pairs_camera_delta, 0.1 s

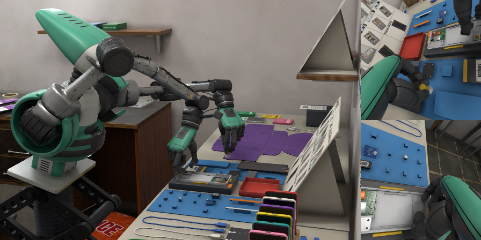R 22 161 1639, 15 95 29, -68 31 -66, 12, tips 17 28 107, 17 66 108, 6 44 74, -10 40 66, -21 39 60. L 161 96 1756, 1 97 25, -30 -24 92, 5, tips 16 -36 125, 24 -56 126, 7 -57 125, -10 -42 57, -22 -41 52. Base. Camera 614, -2 -97 -25

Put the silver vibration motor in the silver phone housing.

R: position x=-1 y=+1 z=-6 rotation rx=+0.6 ry=+5.2 rz=+1.7 grip=+1 thumb thumb_x=+0 thumb_y=+1 thumb_z=+1 index index_x=+0 index_y=+0 index_z=+0 middle middle_x=+0 middle_y=+0 middle_z=+0 ring ring_x=+0 ring_y=+0 ring_z=+0 little little_x=+0 little_y=+0 little_z=+0 | L: position x=+0 y=+0 z=+0 grip=-5 thumb thumb_x=+1 thumb_y=-10 thumb_z=-3 index index_x=-2 index_y=+6 index_z=-2 middle middle_x=+0 middle_y=+5 middle_z=-2 ring ring_x=+0 ring_y=+0 ring_z=+0 little little_x=+0 little_y=+0 little_z=+0 | base forward=+0 left=+0 turn_left=+0.0
